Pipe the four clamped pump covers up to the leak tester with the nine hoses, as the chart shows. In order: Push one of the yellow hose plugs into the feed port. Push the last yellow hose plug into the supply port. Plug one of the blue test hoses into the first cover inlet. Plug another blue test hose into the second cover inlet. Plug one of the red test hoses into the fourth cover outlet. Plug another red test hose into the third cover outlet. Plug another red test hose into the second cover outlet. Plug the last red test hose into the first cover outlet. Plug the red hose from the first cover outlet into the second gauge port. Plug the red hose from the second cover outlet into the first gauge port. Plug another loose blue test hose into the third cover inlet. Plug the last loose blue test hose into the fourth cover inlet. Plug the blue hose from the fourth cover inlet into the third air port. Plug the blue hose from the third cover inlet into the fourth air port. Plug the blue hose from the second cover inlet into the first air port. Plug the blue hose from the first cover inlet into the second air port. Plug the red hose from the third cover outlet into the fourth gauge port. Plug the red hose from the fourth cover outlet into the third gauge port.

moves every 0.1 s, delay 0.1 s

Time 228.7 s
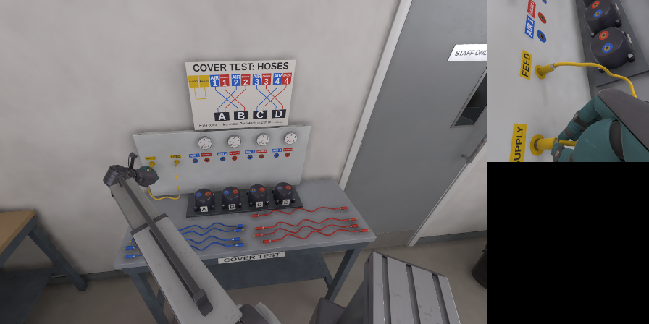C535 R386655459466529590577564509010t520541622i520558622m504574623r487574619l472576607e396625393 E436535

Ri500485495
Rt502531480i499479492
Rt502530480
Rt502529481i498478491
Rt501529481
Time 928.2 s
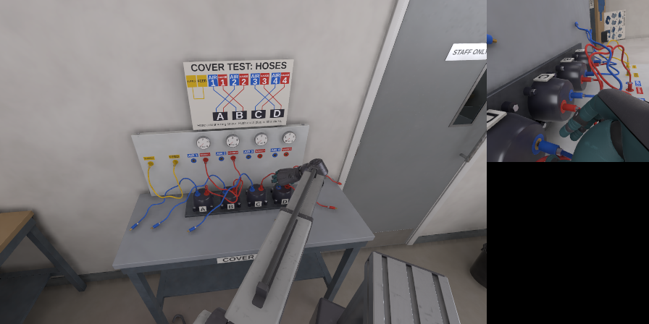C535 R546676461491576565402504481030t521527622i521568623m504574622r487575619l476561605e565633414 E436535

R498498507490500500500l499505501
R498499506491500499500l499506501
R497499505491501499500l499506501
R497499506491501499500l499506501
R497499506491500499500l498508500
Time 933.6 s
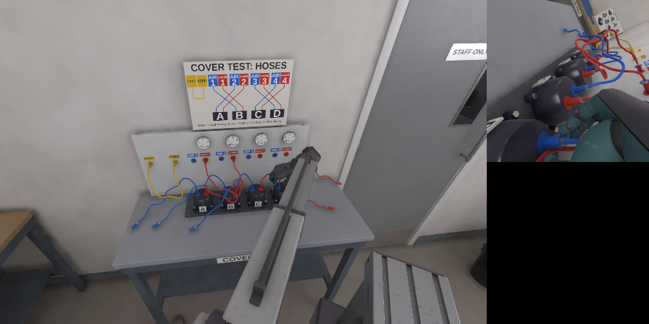C535 R544681466493593537402499482030t523526622i522568623m504574622r487576619l472575608e564632433 E436535

Rt499501500
R499498498
R500492492501500500500
R501486484503500500500
R503482474508499501500
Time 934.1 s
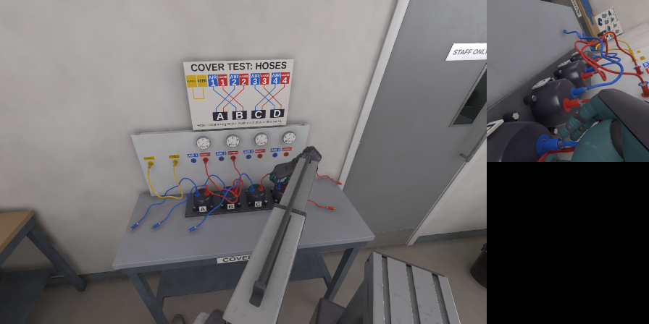C535 R545679464493592538402499483029t522527622i521567623m504574622r487576619l472575608e565631431 E436535

R505481467513499502500
R505482465515500503500
R504485469514500502500
R502492482508500501500
R500497494
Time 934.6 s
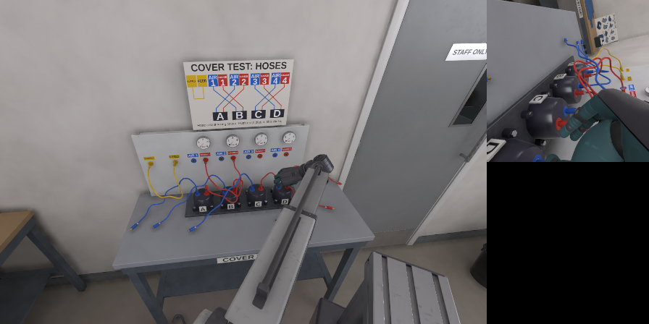C535 R547670449490581557402500482029t522527622i521567623m504574622r487575619l472576607e567626408 E436535

R499500500
hold
hold
hold
R499496496498505501500t493502500i494503500m502465470r502462474l505474494
R500493492495510503500i494501500m502463464r504457459l509458474
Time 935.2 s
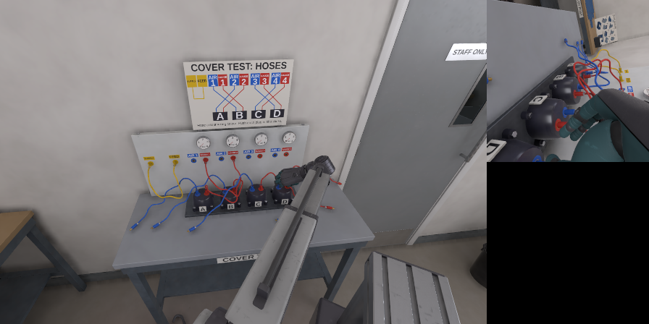C535 R548670449489581558402500482029t522527622i521567623m504574622r487575619l472576607e567626406 E436535

R501491487492516505500l509461463
R501492484490521507500t498500500i498500500
R502498481488524510500t501511497i501489498m500498496
R504504479486525512500t500501500i500498500r500499499
R505508479486526513500t500499500
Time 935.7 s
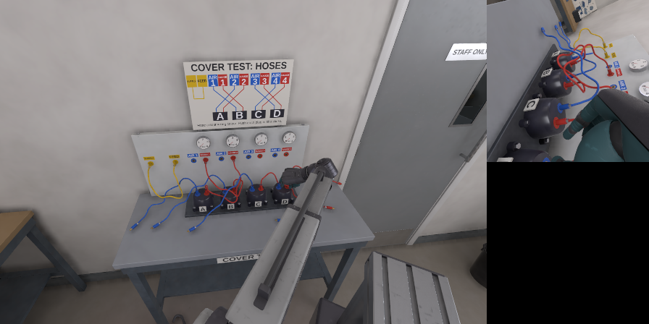C535 R549668441496588547402489514007t515530622i515567623m506537587r492532579l481533572e566624396 E436535

R504509479486526513500
R505509479486526513500
R505509479487526514500
R505509480487526515500
R505510480487526515500
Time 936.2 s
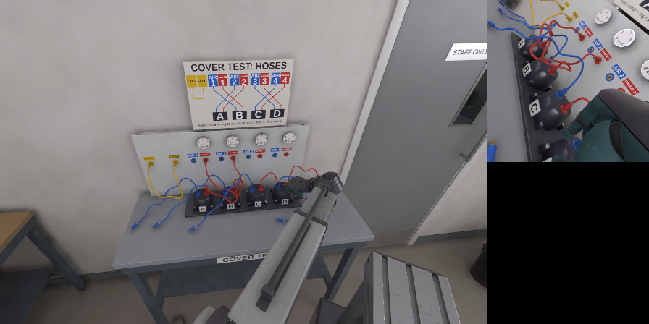C535 R552673430490596525425476561008t515529622i515567623m506536587r491531579l482532571e566629382 E436535

R504513484488524515500
R504515490489522515500
R503518496488521516500
R501520499488521516500
R500522500489520515500
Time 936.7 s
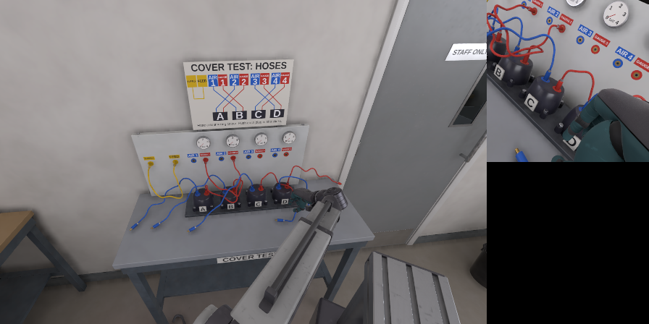C535 R554680422470595512465477591008t515529622i515567623m506536587r491531579l482532571e567637373 E436535

R501521500489520515500
R501520500490519515500
R501518500491517514500
R500515500493514511500
R499510499495510507500
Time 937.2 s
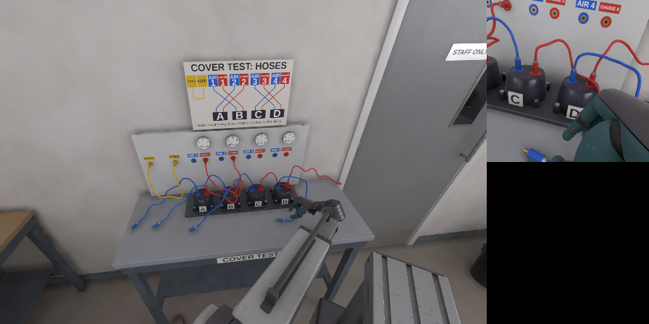C535 R554690422449586509501490600008t515529622i515567623m506536587r491531579l482532571e567647371 E436535

R499505499497505503500
hold
hold
hold
R493505502500500500500
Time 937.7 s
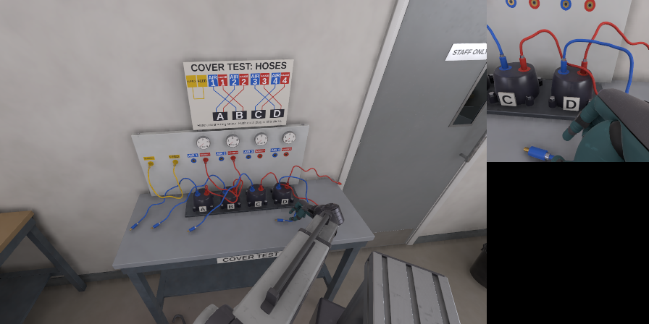C535 R554694422443581510514497599008t515529622i515567623m506536587r491531579l482532571e567650370 E436535

R487512503
R483517504500501501500
R483518504
R486516504500501501500
R490514502
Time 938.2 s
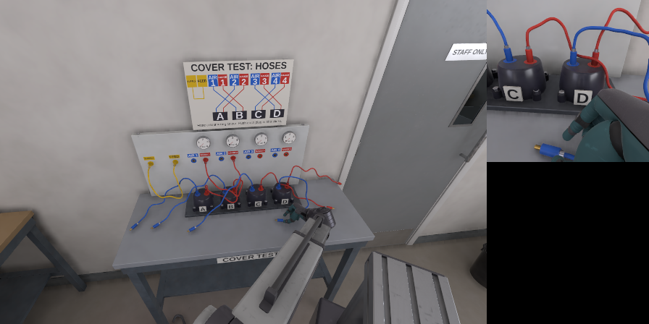C535 R548700424442581510514498599008t515529622i515567623m506536587r491531579l482532571e562655371 E436535

R493512501
R495510501
R496506500
hold
Rt497498501
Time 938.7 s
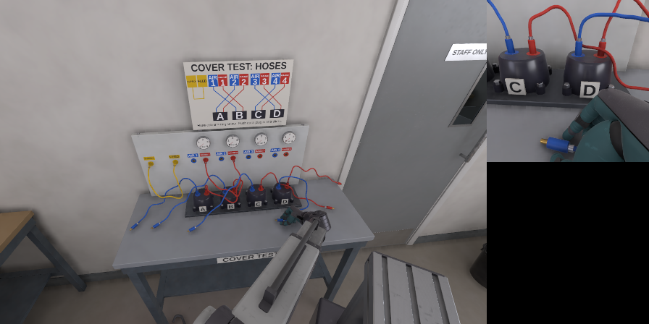C535 R545706425441580511515498599006t517531621i515567623m506536587r491531579l482532571e560660372 E436535

hold
Ri500498500
R499501501501500500500t498501501i501495499
R499501501501500501500i501495499
Rt498502501
Rt498503500i500502500
R498502500t497503501i499503501
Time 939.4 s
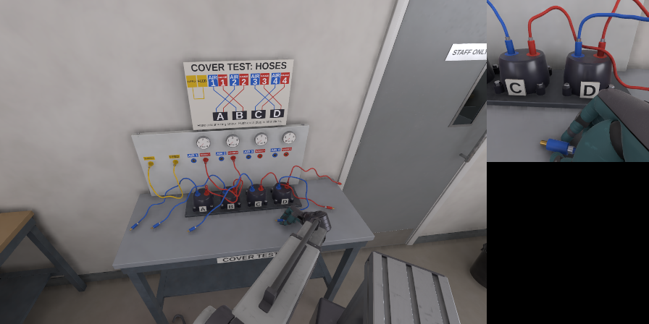C535 R545705425440579511515498599002t518532622i516561622m506536587r491531579l482532571e560660372 E436535

Rt497504500i499504501
Rt497504500
Rt496504500i500498500
Rt497504500i501496499
R499502501i501495499
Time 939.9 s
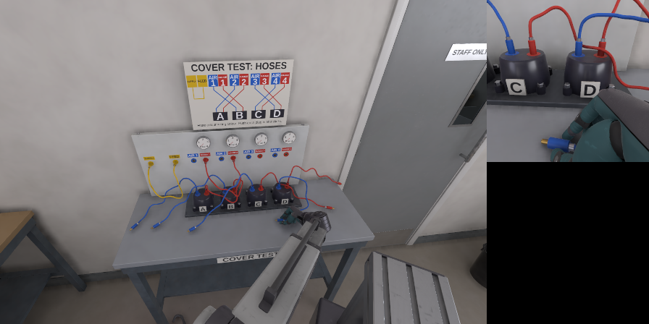C535 R545706425440579511515498599000t519536622i515565623m506536587r491531579l482532571e560661372 E436535

Rt497499500i500501500
Rt497508497i501493499m500499499r500500498l501500499
Rt498517492i502484496m500498496r500499496l501499496
Rt499523489i504477493l502499496
Rt499521490m500498496r500499496l502499496
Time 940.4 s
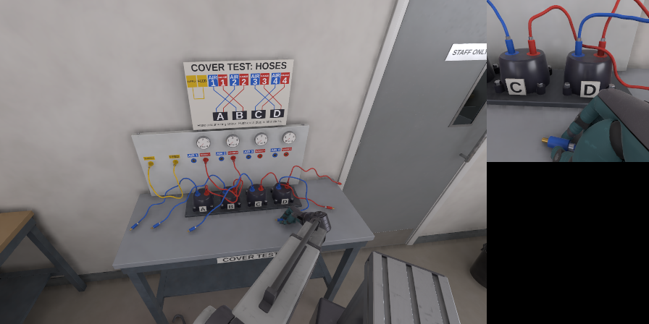C535 R545706425440579511515498599000t519538621i516562622m506536586r492531577l482532569e560661372 E436535

Rt499521490i504477492m501498496r500499496l502500496
Rt499520491i502476492m501498496r500499496l501499496
Rm500499496r500499496l501499496
Ri495476491m500499496r500499496l501499496
Rt502521490i490477491m500499496r500499496l501500496
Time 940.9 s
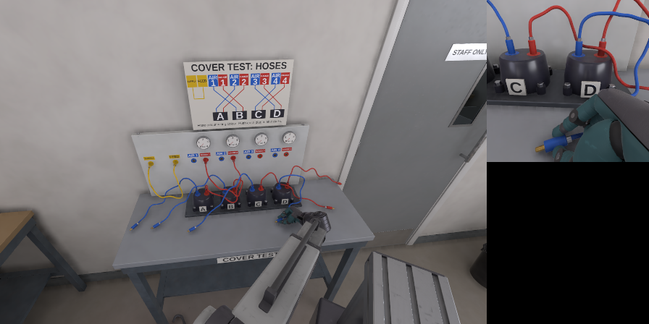C535 R545706425440579511515498599000t518540621i531559622m507533579r492529571l483530562e560661372 E436535

Rt504521490m500499496r500499496
Ri503478492m500499496r500499496l500500498
hold
Rm500500497r500500496l500501499
hold
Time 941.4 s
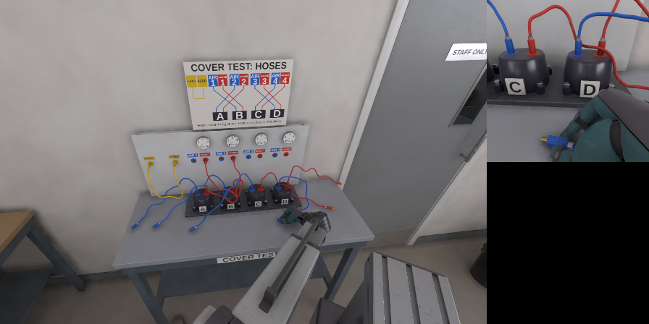C535 R545706425440579511515497599000t521539621i519562622m507531573r492528567l483530558e560661372 E436535

hold
R498497500i500476492m500501498r500501498
R498494500
R499491500t501518492i499480493m500501498r500501498
R499490500t502512495i495488496m500500499l501500500
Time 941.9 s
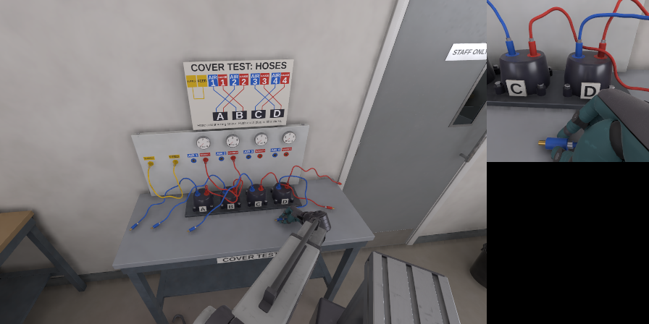C535 R545705425440579511515497599000t518538622i522560622m507533571r492529565l483531557e560660372 E436535

R499493500t503512496i495493498
Rt503513495i499494498
Ri500495499
Rl500500501
Rt501510496i501491498
